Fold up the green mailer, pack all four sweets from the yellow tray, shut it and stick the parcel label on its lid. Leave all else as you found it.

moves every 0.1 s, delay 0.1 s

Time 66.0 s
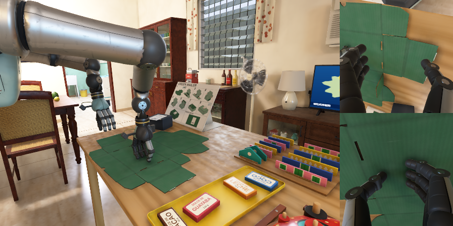C515 R476598444500600500437500578035t500472644i523525645m500526645r477526645e492492381 L419577476516597482436524573107t500562646i523436647m500437647r477437647e347488524

L494524465e516516498
L502530471e521520497
L504530481
L503527490
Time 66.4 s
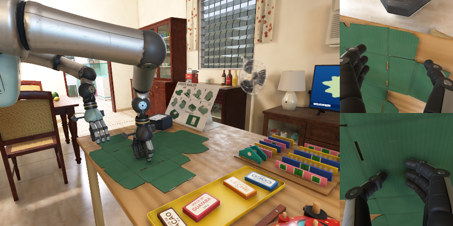C515 R476598444500600500437500578035t500472644i523525645m500526645r477526645e492492381 L418588463516597482436524573111t500565645i523436647m500437647r477437647e354495523

L502520495
L502514496
L504508496
L505503494
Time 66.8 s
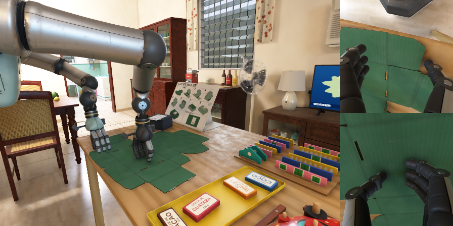C515 R476598444500600500437500578035t500472644i523525645m500526645r477526645e492492381 L419595462516597482436524573112t500566645i523436647m500437647r477437647e356499521

L506502493
L506501493
L504500495
L503499496t500495502
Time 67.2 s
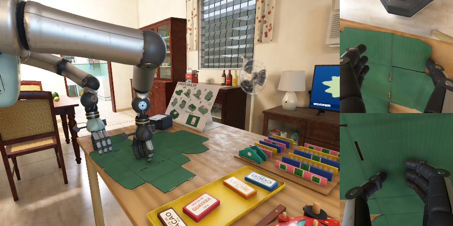C515 R476598444500600500437500578035t500472644i523525645m500526645r477526645e492492381 L420595460515597482436523573115t500569644i523436647m500437647r477437647e360500521

L503497496
L503493497t500494502
L502491497t500495502
L502490497t500499500
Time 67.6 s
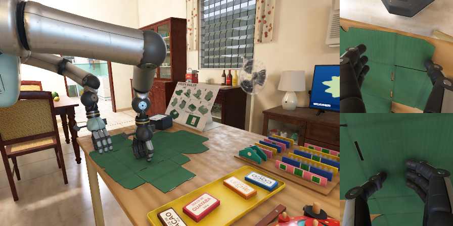C515 R476598444500600500437500578035t500472644i523525645m500526645r477526645e492492381 L421593459516597482436524573110t500564646i523436647m500437647r477437647e361500521

L503488497t500501500
L503487496t500502499
L504487495
L505487493
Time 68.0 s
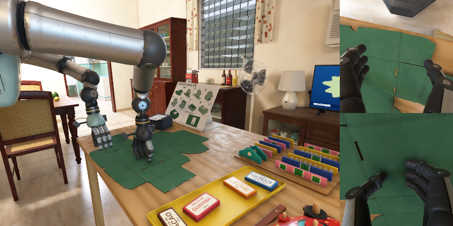C515 R476598444500600500437500578035t500472644i523525645m500526645r477526645e492492381 L423588457516597481436524573111t500565645i523436647m500437647r477437647e362497521

L506487493
L507488492e513493499
L507490492e513493499
L506491493
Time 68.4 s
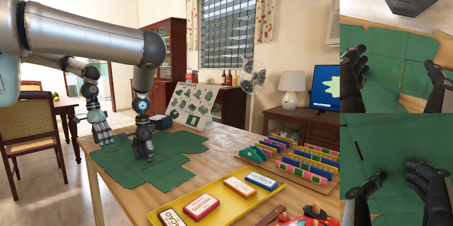C515 R476598444500600500437500578035t500472644i523525645m500526645r477526645e492492381 L425583454516597482436524573111t500566645i523436647m500437647r477437647e367495520

L505494493
L504496495
L502498497
hold
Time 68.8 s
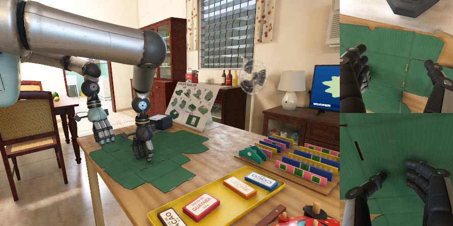C515 R476598444500600500437500578035t500472644i523525645m500526645r477526645e492492381 L427581452516597482436524573111t500566645i523436647m500437647r477437647e370494520

hold
hold
L490505511502500502500
L480511522504500504500
L480517522505500504500
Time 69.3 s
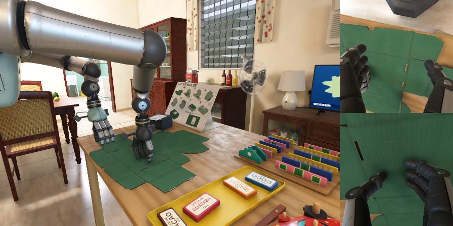C515 R476598444500600500437500578035t500473644i523526645m500526645r477526645e492492381 L424582456514598484436521574111t500566645i523436647m500437647r477437647e366494521

L486521516505500504500
L492522509505500504500
L496521504504500503500
L499519500503500502500
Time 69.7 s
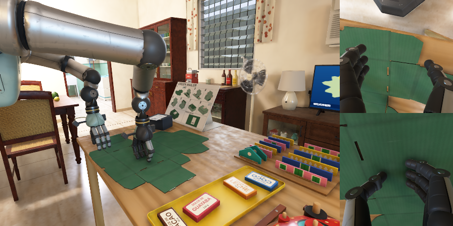C515 R476598444500600500437500578035t500472644i523525645m500526645r477526645e492492381 L419591462508599490435513575111t500566645i523436647m500437647r477437647e367498520

L502516497e509508496
L505510495e509504497
L506504493e510502497
L506500493
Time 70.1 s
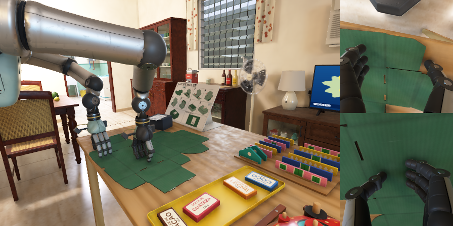C515 R476598444500600500437500578035t500472644i523525645m500526645r477526645e492492381 L420597461507599492435511575112t500566645i523436647m500437647r477437647e371500518

L505499493499500499500
L503496496494500495500
L500493499490500491500t500497501
L497492501487500489500t500496502
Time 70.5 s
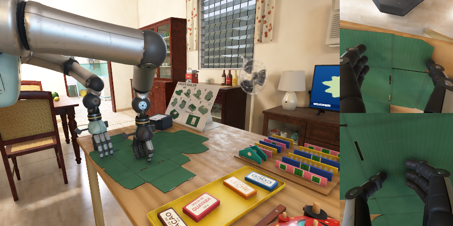C515 R476598444500600500437500577035t500473644i523526645m500526645r477526645e492492381 L421596459511599487435517574114t500569644i523436647m500437647r477437647e364500520

L497491502485500488500t500495502
L497491503485500487500t500494502
L496491503485500486500
L496492503485500486500t500493502
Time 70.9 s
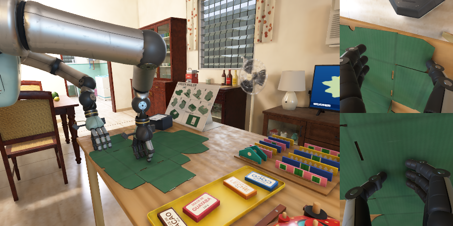C515 R476598444500600500437500578035t500472644i523525645m500526645r477526645e492492381 L420592460527591468440542569114t500568645i523436647m500437647r477437647e341498522

L496493504485500486500
L496493504484500486500t500495501
L497493503485500487500
L499492501490500490500t500494501
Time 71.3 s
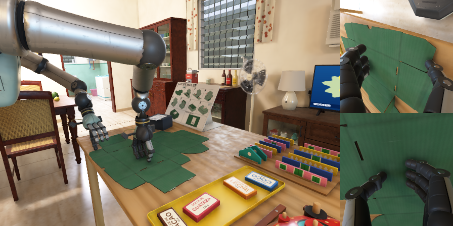C515 R476598444501600500437500578035t500472644i523525645m500525645r477526645e492492381 L418587462542576451450565557113t500567645i523436647m500437647r477436647e325496520

L501491498494500494500
L504488495t500492502
L506487493t500491502
L508486491t500489502
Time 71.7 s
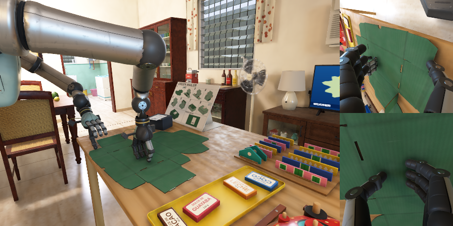C515 R476598444500600500437500578035t500472644i523525645m500525645r477526645e492492381 L418584462547570447454571553116t500570644i523436647m500437647r477437647e322494519

L509485490t500488503
L510485489t500490502
L508487491t500501500
L507490492t500504499
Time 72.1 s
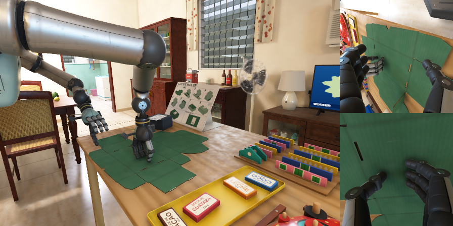C515 R476598444500600500437500577036t500472644i523526645m500526645r477526645e492492381 L421578459547570446454572553106t500560646i523436647m500437647r477437647e324494520

L506491492t500505499
L505494494
L504496495
hold
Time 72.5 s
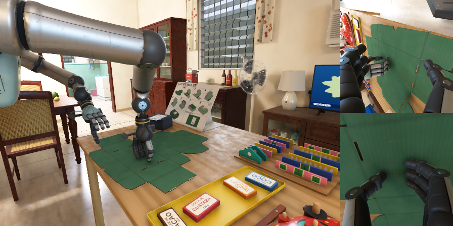C515 R476598444500600500437500577036t500472644i523526645m500526645r477526645e492492381 L424575456547569446455572552110t500565645i523436647m500437647r477437647e325494520

hold
hold
R498509498 L495503506502500502500t500496500i500502500m500503500r500503500
R498510498 L490506512503500503500t500493500i500506500m500507500r500507500
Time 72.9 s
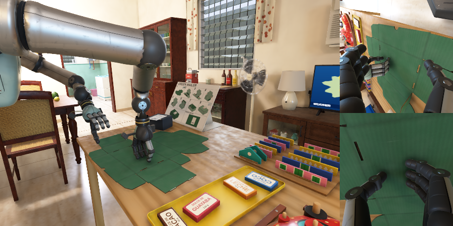C515 R476598444500600500437500577036t500472644i523525645m500526645r477526645e492492381 L423575457547570446454571553110t500564645i523436647m500437647r477437647e325494520

L489507514504500503500t500490500i500509500m500510500r500510500e496493500
L489508514504500504500t500490500i500510500m500511500r500511500
L490508515504499504500i500510500m500511500r500511500
L489509514504500504500t500494500i500511500m500512500r500512500
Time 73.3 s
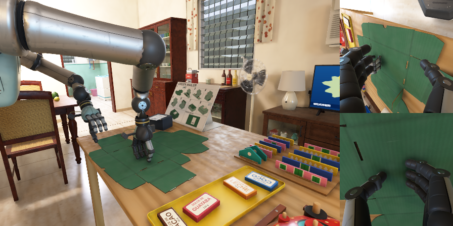C515 R476598444501600500437500577036t500472644i523525645m500525645r477525645e492492381 L418578463543575451450566557088t500554645i523447647m500449647r477449647e323492520

L489510512504500504500t500495500i500511500m500512500r500512500
L490510511503500503500t500494500i500511500m500512500r500512500
L491512510503500502500t500492500i500511500m500512500r500512500
L492513509503500502500t500491500i500511500m500512500r500512500
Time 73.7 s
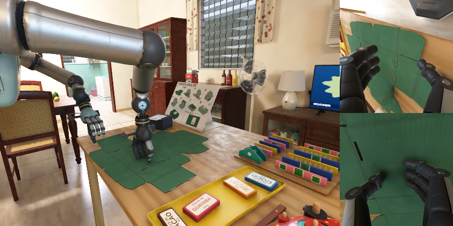C515 R476598444501600500437500577036t500472644i523525645m500525645r477525645e492492381 L414583469540580454448561560069t500549645i523460647m500463647r477463647e321491519

L494513507502500502500t500490500i500512500m500505500r500505500
L496512504t500490500i500505500m500505500r500505500
L498512502501500501500t500490500i500506500m500504500r500504500
L499512501t500489500
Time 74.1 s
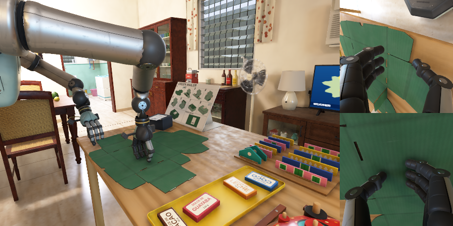C515 R476598444501600500437501577036t500472644i523525645m500525645r477525645e492492381 L412589471538581456447558561051t500539645i523469647m500470647r477470647e321493519

L501512499t500498499i500504499
L502512498t500490498i500507498m500506499r500506499
L503510496t500498500i500501500m500500499r500500499
L504507494t500497500i500501500m500501500r500501500
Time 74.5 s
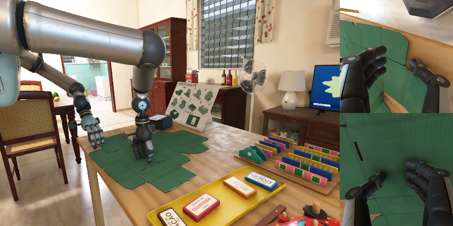C515 R476598444501600500437501577036t500472644i523525645m500525645r477525645e492492381 L412594471538581456446558561038t500531644i523475646m500475646r477475646e324495519

L506503493t500499501i500497501m500497501r500497501
L508502492i500498500
L508501491m500499500r500499500
L507501492
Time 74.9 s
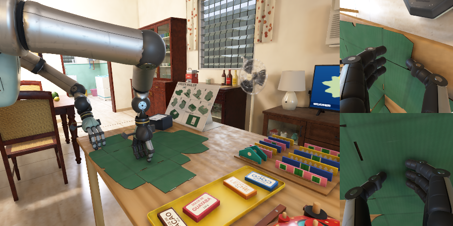C515 R476598444501600500437501577036t500472644i523525645m500525645r477525645e492492381 L414595468538582457446557562039t500529644i523472647m500472647r477472647e326497520

L508501491t500502501
L508501491
L508500491
L507498492t500498501
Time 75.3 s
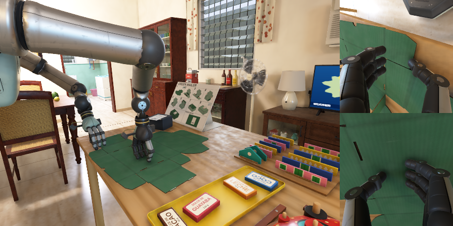C515 R476598444501600500437501577036t500471644i523525645m500525645r477525645e492492382 L415594467537583458445556562043t500533645i523472647m500472647r477472647e328497520

L506495493t500496501
L505493494t500494501
L505491494t500490500
L505490494t500487499
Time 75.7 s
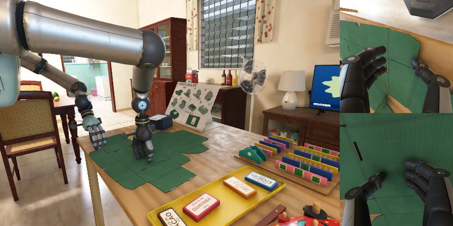C515 R476598444501600500437501577036t500472644i523525645m500525645r477525645e492492381 L416591466537583458445556562049t500539647i523472647m500472647r477472647e328496520

L505492494t500485498
L505496495t500483497
Lt500483497
Lt500497499
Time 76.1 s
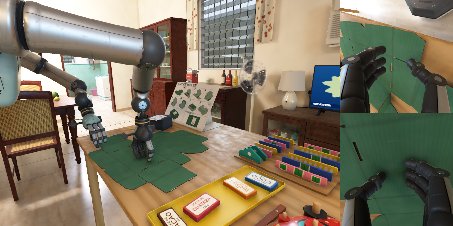C515 R476598444501600500437500577036t500472644i523525645m500525645r477525645e492492381 L417590465538582457446558562035t500525645i523472647m500472647r477472647e328496520

Lt500504500
hold
L499499500
hold
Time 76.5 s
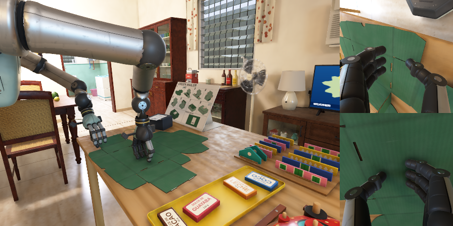C515 R476598444501600500437501577036t500471644i523525645m500525645r477525645e492492381 L417590465538581456446558561038t500528644i523472647m500472647r477472647e327496520

hold
hold
L489499508498499498500
L479499514495499495500
L480505513492499493500
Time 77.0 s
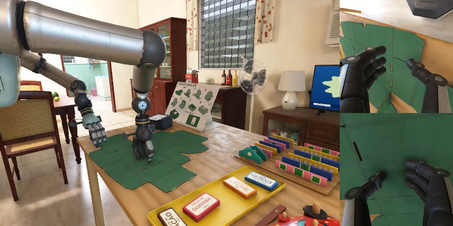C515 R476598444500600500437500577036t500472644i523525645m500525645r477525645e492492381 L414589468540580455447560559039t500529644i523472647m500472647r477472647e320494519

L489511507492500493500
L497513502495500495500
L502511498
L505507494
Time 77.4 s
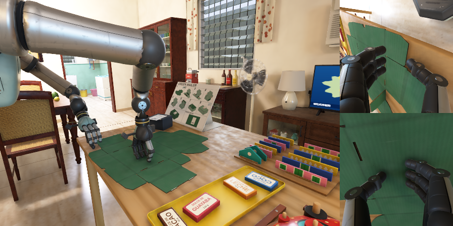C515 R476598444501600500437501577036t500471644i523525645m500525645r477525645e492492381 L410593470547571448452570553039t500529645i523472647m500472647r477472647e318495518

L506503493e509502503
L507501492t500503501
L507500493
L505500494t500504502
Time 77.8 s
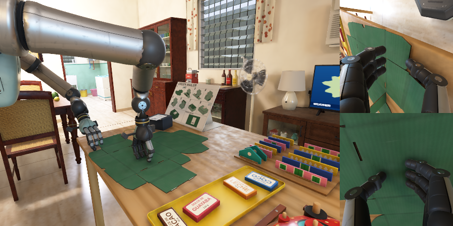C515 R476598444501600500437501577036t500471644i523525645m500525645r477525645e492492382 L412594468547571448452570553037t500527644i523472647m500472647r477472647e320496518

Lt500504502
L504501495t500504502
hold
hold
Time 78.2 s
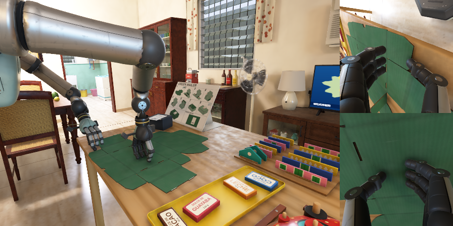C515 R476598444501600500437501577036t500471644i523525645m500525645r477525645e492492381 L412594468547572449452569554039t500529645i523472647m500472647r477472647e321496518

L503500495
L503499495t500504501
L503498496t500503501
L503497496
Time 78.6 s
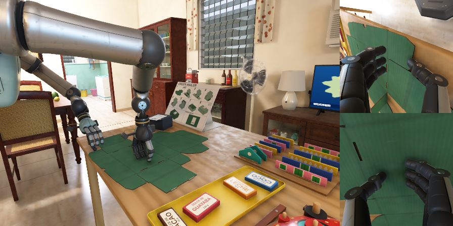C515 R476598444501600500437501577036t500471644i523525645m500525645r477525645e492492381 L413593467546572449452569554041t500531645i523472647m500472647r477472647e321495518

hold
Lt500499500
Lt500498500
Lt500497500
Lt500496500
L502498497
L502495497t500495500
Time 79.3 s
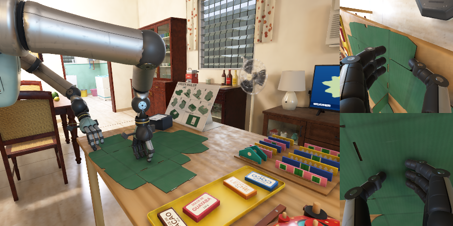C515 R476598444501600500437501577036t500471644i523525645m500525645r477525645e492492381 L413592467547572448452569554043t500533646i523472647m500472647r477472647e320495518

L502493497t500494499
L502493496t500493499
L502495496
Lt500492498
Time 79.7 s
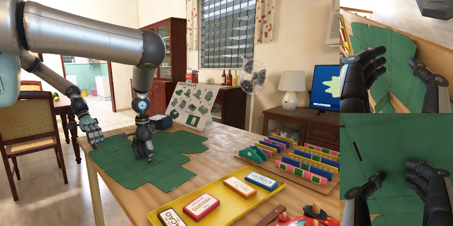C515 R476598444501600500437501577036t500471644i523525645m500525645r477525645e492492381 L413590467547572449452569554043t500533646i523472647m500472647r477472647e319494518

Lt500492498
Lt500491498
hold
Lt500492498
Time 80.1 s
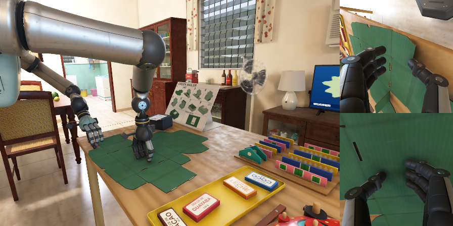C515 R476598444501600500437501577036t500471644i523525645m500525645r477525645e492492381 L413590467547572449452569554041t500531645i523472647m500472647r477472647e319494518

L503498496t500492498
L504495495t500492499
L505492494t500492499
L506490493500500500500
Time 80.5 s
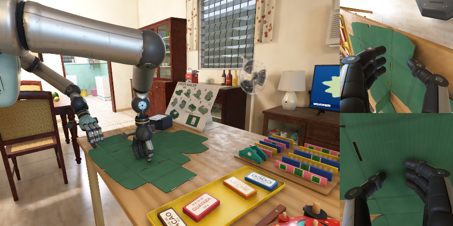C515 R476598444501600500437501577036t500471644i523525645m500525645r477525645e492492381 L413589467546572449452569554041t500531645i523472647m500472647r477472647e319494518

L507489492501500501500
L508489490502501502500t500491499
L509490489503501503500
L510491488504500504500
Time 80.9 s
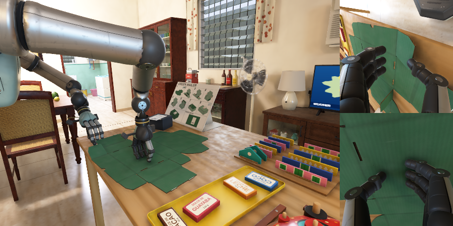C515 R476598444501600500437501577036t500471644i523525645m500525645r477525645e492492381 L414585465543577452449564557040t500530645i523472647m500472647r477472647e321493519

L511492488504500503500
L511493489503500502500
L511495489502500502500
R498510498 L509497491
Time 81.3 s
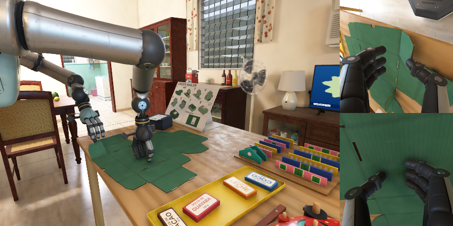C515 R476598444501600500436501577036t500471644i523525645m500525645r477525645e492492381 L417581462538582458445557561037t500527644i523472647m500472647r477472647e327493521

L508499492t500496500
Lt500499501
L505503496499501499500t500502501
Lt500505502
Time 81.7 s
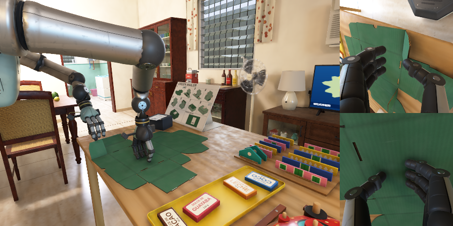C515 R476598444501600500436501577036t500471644i523525645m500525645r477525645e492492381 L418580461538582458445557561031t500521643i523472647m500472647r477472647e328493521

Lt500507503
L503502497t500508503
L500494501501500500500t500510504
L495489506503500502500t500509503
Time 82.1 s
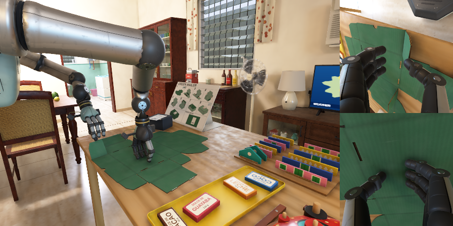C515 R476598444501600500436501577036t500471644i523525645m500525645r477525645e492492381 L418579461537583458445556562037t500527645i523472647m500472647r477472647e328492521

L488500513505500504500t500504501
L483518518507500506500t500501499
L484533516507500507500t500499499
L489538511507500507500
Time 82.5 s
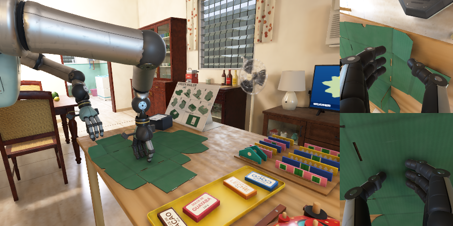C515 R476598444501600500436501577036t500471644i523525645m500525645r477525645e492492381 L412585468531589466441546566040t500530645i523472647m500472647r477472647e327493521

L497532503506500506500e522512502
L504523496505500504500e525511502
L509513491505500504500e530510502
L511505487507500506500
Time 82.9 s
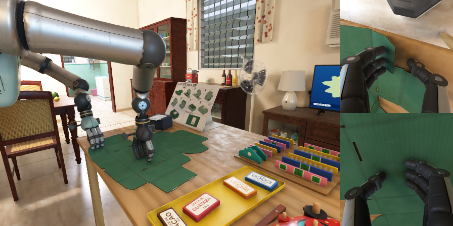C515 R476598444501600500437501577036t500471644i523525645m500525645r477525645e492492381 L412596468524593473438536570039t500529645i523472647m500472647r477472647e337497522

L513502484511500510500
L515500482514500514500
L517496483516500515500e592502487
L516491485516500514500e592488480
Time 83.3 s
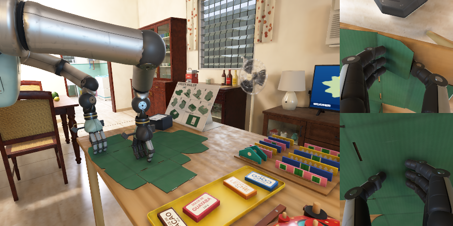C515 R476598444501600500436501577036t500471644i523525645m500525645r477525645e492492381 L417596462507599492434511574040t500530645i523472647m500472647r477472647e367500519

L515488485513500510500e578480477
L514487485507499506500e554480480
L513486485500500500500e521490492
L512487486493500493500
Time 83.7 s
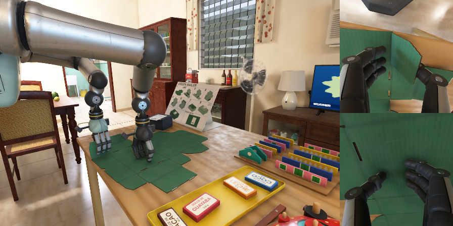C515 R476598444501600500436500577036t500471644i523525645m500525645r477525645e492492382 L423591456498600502433497575040t500530645i523472647m500472647r477472647e390494512

L511488487486500487500
L511489487481500483500
L512491486478500481500
L513495486478500480500t500498499
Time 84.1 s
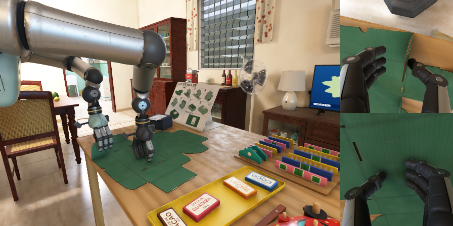C515 R476598444501600500437501577036t500471644i523525645m500525645r477525645e492492381 L428587449520595477436531571041t500531645i523472647m500472647r477472647e369497520

L513502488480500481500
L511508489484501484500
L509512490488500488500t500498500
L508514492491500492500
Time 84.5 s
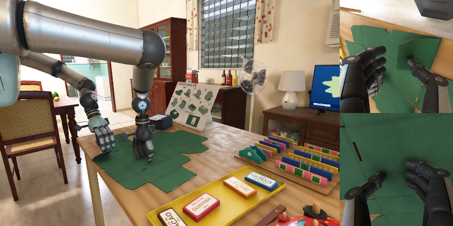C515 R476598444501600500437501577036t500471644i523525645m500525645r477525645e492492381 L434588444540580455447560560040t500530645i523472647m500472647r477472647e350504520

L505512494
L503508496498500498500
L501504498
L500500500
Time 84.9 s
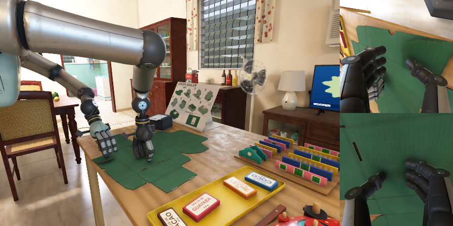C515 R476598444501600500437501577036t500471644i523525645m500525645r477525645e492492381 L435592442543576452449565557037t500527644i523472647m500472647r477472647e349507519

L501489503t500502501e501491503
L504475509t500503501
L510467522502500501500
L514468531503500503500t500503500
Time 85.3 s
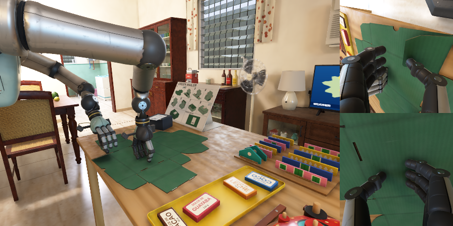C515 R476598444501600500437501577036t500471644i523525645m500525645r477525645e492492381 L437583447543577453449564558039t500529645i523472647m500472647r477472647e348501521

L510479522t500501500
L504493508
hold
hold
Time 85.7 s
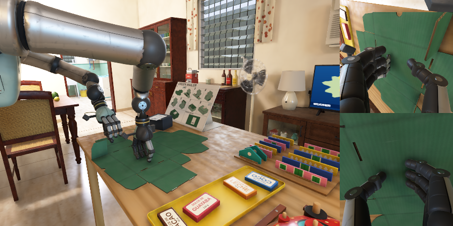C515 R476598444501600500437501577036t500471644i523525645m500525645r477525645e492492381 L439578453541578454448562559040t500530645i523472647m500472647r477472647e349497522

hold
hold
L502500499
hold
